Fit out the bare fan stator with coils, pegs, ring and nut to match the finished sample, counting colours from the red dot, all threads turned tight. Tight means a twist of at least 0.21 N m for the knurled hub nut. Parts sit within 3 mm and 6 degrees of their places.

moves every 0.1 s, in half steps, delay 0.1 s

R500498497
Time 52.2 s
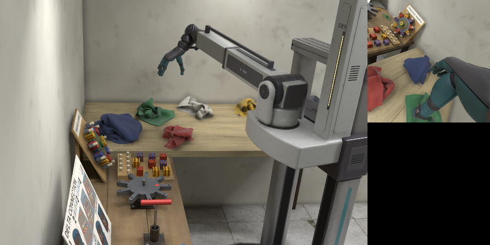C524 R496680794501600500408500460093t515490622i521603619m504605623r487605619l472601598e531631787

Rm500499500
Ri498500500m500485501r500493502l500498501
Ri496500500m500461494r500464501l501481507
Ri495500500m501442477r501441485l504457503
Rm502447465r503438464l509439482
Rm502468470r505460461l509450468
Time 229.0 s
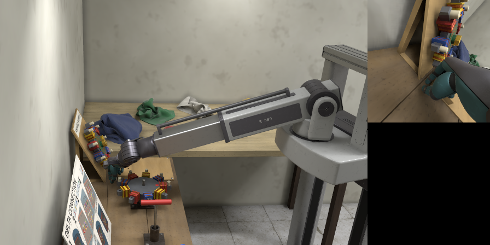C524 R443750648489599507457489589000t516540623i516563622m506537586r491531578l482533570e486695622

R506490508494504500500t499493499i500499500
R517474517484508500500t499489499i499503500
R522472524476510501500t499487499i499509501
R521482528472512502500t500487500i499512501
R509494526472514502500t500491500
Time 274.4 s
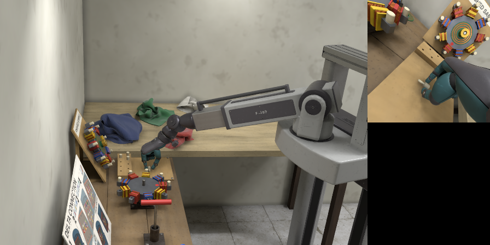C524 R479751680501600501401501485000t515534622i516562622m506533577r492530570l483531562e526691677

Ri500499500
hold
Rt500502501i500496499
Rt501499501i499500500
Rt501494501i500505501m500501504r500500503l500500502
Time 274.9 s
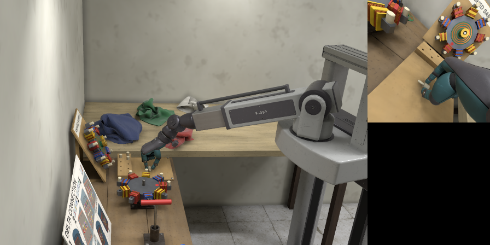C524 R479751680501600501401501485000t515534622i516560622m506533577r492530570l483531562e526691677

R498502499t500489500i499508501m500502507l500501504
Rt500487500i499507501m500502508l500501504
R498502499500502500500t500489500m500502506r499501503l500501504
Rt500492500r499501503
Ri500501500m500501502r499501503
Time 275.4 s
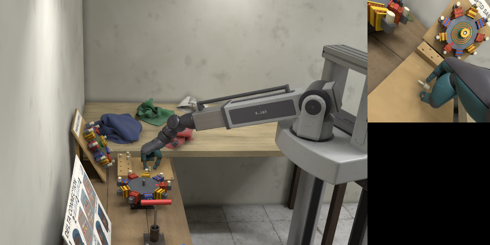C524 R479751680501600501401502486013t515523622i515568623m506535585r492530574l482532566e526691677

Rt500497500r500501503l500501502
Rt500499500l500501502
Rt500501500l500501502
Rt500502500l500500503
Rt500503500l500500502
R500500500498500499500t500501500i500498500
R500498503487498497500t500505500
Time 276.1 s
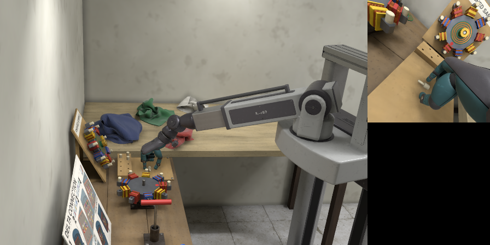C524 R480751680502600501401502486015t515523622i515568623m506536586r492532578l482532570e526691677

R500496506474498496500t500505500
R501496508465500494500
R499498507463500495500t500503499i501496499r500499499l501500500
R496500507461500493500t500501500i500501500
R496502507461500493500i500501500
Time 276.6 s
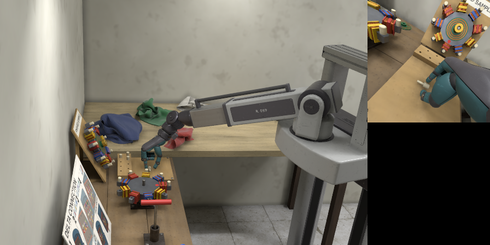C524 R480751680506596472401502485007t516528621i516565622m506536586r492531578l482532570e523693690

R498504506463500495500l500500501
R499504504463500495500
R497506503464500493500
R498508506468500494500
R499508502480500496500
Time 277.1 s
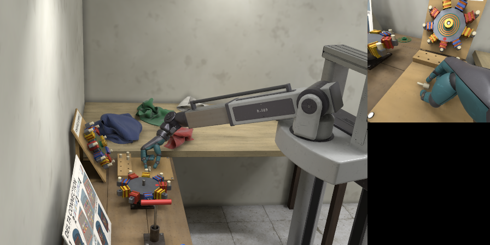C524 R480751681510581443401501485009t515528622i515567623m506536586r492531578l482532570e520702704

hold
R498502499t499500500
R498502499
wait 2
Rt499503500i500499500
Rt499504500i500498500
hold
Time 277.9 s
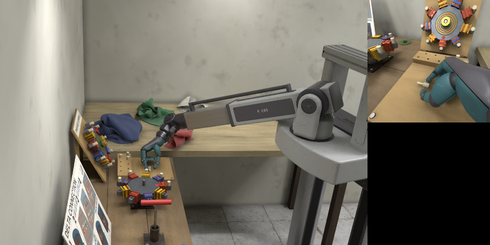C524 R480752681511579440401502485007t516529622i515566623m506536586r492531578l482532570e519703705

Rt499504500i500497500
Rt499504500i501496499
Rt499504500i501495499
Rt498504500i500498500
Rt498504500i499503501
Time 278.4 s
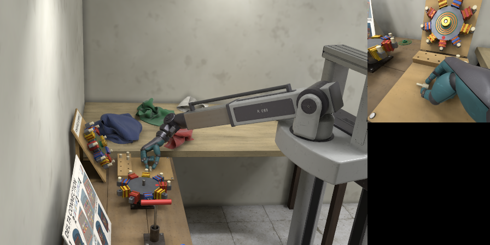C524 R480752681511579440401502485000t517534622i516561622m506536586r492531578l482532570e519703705

Rt498504500i499503501
Rt498505500i500499500
Rt498505499i501496499
Rt498506499i501495499
Rt498502499i500499500
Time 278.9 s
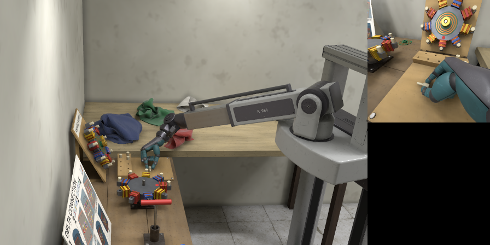C524 R480752681511579440401502485000t517537623i516561622m506536586r492531578l482532570e519703705

Rt498506497i500496499m500499498r500500497l501500498
Rt499506497m500498496r500499496l501499497
Rm500498496r500499496l502499496
Rm500498496r500499496l501499496
Rm500499496r500499496l501500497
Rt499504499r500499496
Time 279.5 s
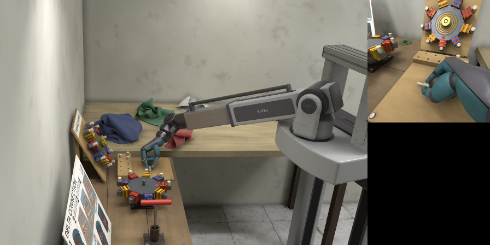C524 R480752681511579440401502485000t517538622i516561622m506534580r492530573l483531565e519703705

Rm500500497l501500499
Rr500500497
hold
hold
R498498499
R498494499
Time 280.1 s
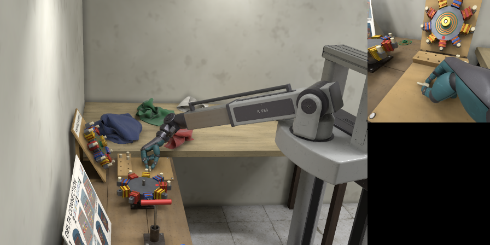C524 R480752681511579440401502485000t516538622i516561622m506534578r492529571l483531563e519703705

R498488499
R498484499
R498482499
R500482497
hold
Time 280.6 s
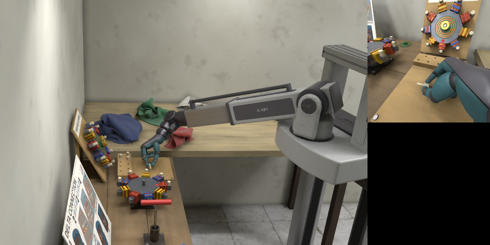C524 R480748681511579440401502485000t516538622i516561622m506534578r492529571l483531563e520699705

R498496499t501504499i500497500
hold
hold
R497494497504498501500
R495488496510496503500t501505499i500496499
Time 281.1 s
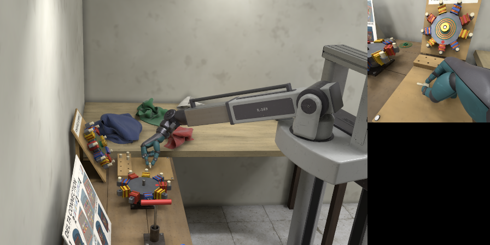C524 R480747681511580441401502484000t516538622i516561622m506534578r492529571l483531563e520698705

R492484494517492504500
R488486490525488505500
R486488486530484507500
R484488484533484510500
R483488486533484510500
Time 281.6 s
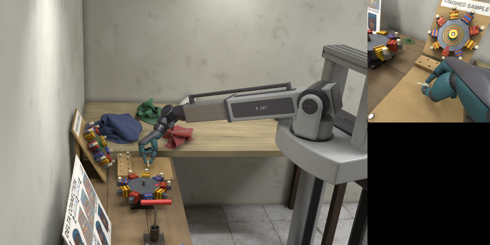C524 R477743679511592461404501474000t516539622i516561622m506534578r492529571l483531563e517690697

R482490485534482513500
R482492485534482513500
R483492483532484514500
R484492484531484516500
R484494484531482516500
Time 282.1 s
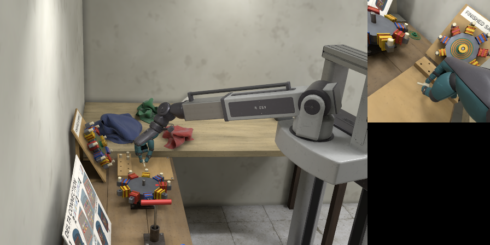C524 R472741677503600491409499459000t516539622i516561622m506534578r492529571l483531563e515684685

R483494486533482517500
R483494486531484519500
R486496486530484520500
R486496486527482520500
R485496487527482520500
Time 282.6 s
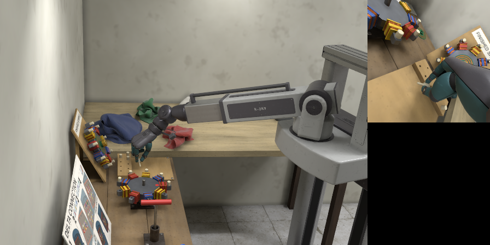C524 R468740675486597518417498444000t516539622i516561622m506534578r492529571l483531563e517683675

R483498486529484522500
R485498487528484523500
R485498487526482525500
R485500487523482525500
R485502487523484525500
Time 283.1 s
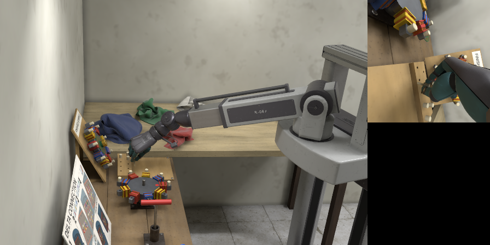C524 R463739672462585536427497431000t516539622i516561622m506534578r492529571l483531563e521686667

R486502488525484526500
R486504488524482528500
R488504490519484524500
R488508492516486521500
R493512496511490515500
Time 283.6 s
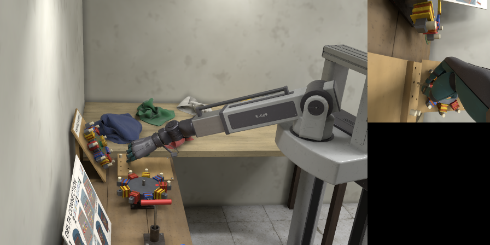C524 R459739670439566544439495421000t516539622i516561622m506534578r492529571l483531563e525694664

R496514499506494508500
R498510499503498503500
hold
hold
hold
R500500497503500500500
